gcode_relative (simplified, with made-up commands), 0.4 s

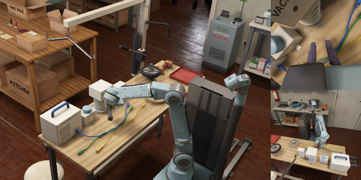R 190 -458 92, -29 -44 -85, -84 54 1, 24. Base. Camera 1273 532 1174, -67 -50 -54, -62 78 6

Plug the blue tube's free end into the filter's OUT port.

G91 G1 X-102.5 Y-9.9 Z-20.4 A-0.2 B-0.5 C-16.9 S24.2
